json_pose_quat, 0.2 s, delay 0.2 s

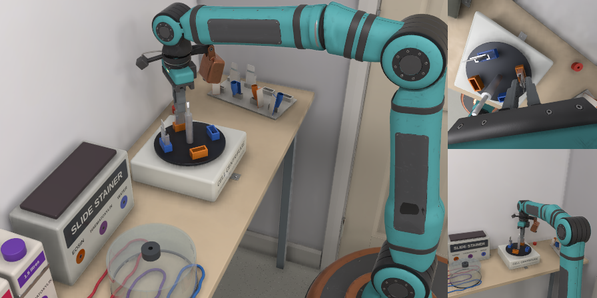R 665 -185 151, 0 0 -100, 54 -84 0, 15. Camera 343 1014 943, 14 -79 -60, -99 -17 0
{"arm": {"position": [0.665, -0.185, 0.151], "rotation": [0.000, 0.960, 0.280, 0.000], "gripper": 0.015}}

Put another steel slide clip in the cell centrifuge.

{"arm": {"position": [0.665, -0.185, 0.157]}}
